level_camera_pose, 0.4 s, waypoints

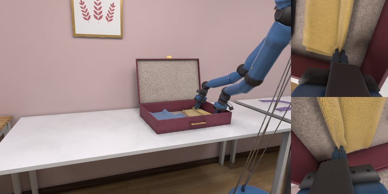R 466 521 1661, -24 96 16, -92 -17 -36, 5. L 555 521 1436, -23 96 17, 92 16 36, 8. Base. Camera 566, 0 25 97, 100 -2 0
R617630665476596516408483464005 L639630609477596517592516536008 B500500500

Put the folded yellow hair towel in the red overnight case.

R617631665475596516408482464004 L639631609477596517592516536008
